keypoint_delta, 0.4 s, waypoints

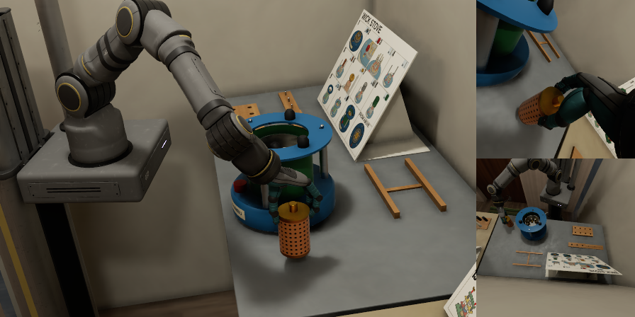R 39 620 944, 0 100 -2, 96 0 29, 52, tips 12 5 104, 20 69 105, 5 69 105. Base. Camera 734, -5 46 89, 99 10 0

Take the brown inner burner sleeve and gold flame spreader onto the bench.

R500532497514501503485501495t500517499i499492499m500492498 B500500500
